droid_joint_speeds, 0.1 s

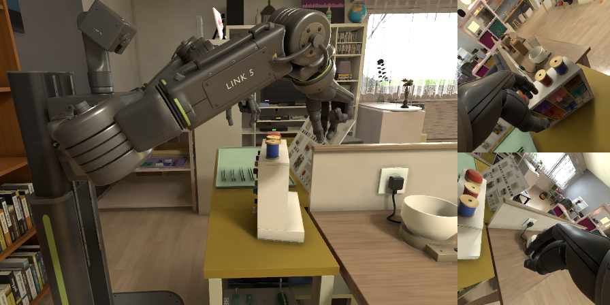R joints 101 62 -73 76 107 -75 -23, 582 -340 1092, 11 9 -99, 76 64 14, 6, tips 12 30 105, 20 48 105, 5 48 105, -8 34 56, -17 33 50. L joints 133 12 -103 103 93 -69 81, 454 -75 1077, 1 -2 -100, -98 21 -1, 45, tips 12 -10 104, 20 -68 105, 5 -68 105, -8 -34 55, -18 -33 50. Torso joints 624. Base. Camera 386 -821 1200, 4 96 -27, 100 -5 -2

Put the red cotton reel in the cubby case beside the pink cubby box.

[0.01, -0.01, 0.00, -0.02, 0.00, -0.01, 0.00, 0.93, 0.000, 0.000, 0.000, 0.000, 0.000, 0.000, 0.000, 0.000, 0.000, 0.000, 0.000, 0.000, 0.000, 0.000, 0.000, 0.12, 0.00, -0.10, 0.04, 0.09, 0.10, 0.00, 0.44, 0.000, 0.000, 0.000, 0.000, 0.000, 0.000, 0.000, 0.000, 0.000, 0.000, 0.000, 0.000, 0.000, 0.000, 0.000, -0.006, 0.000, 0.000, 0.00]
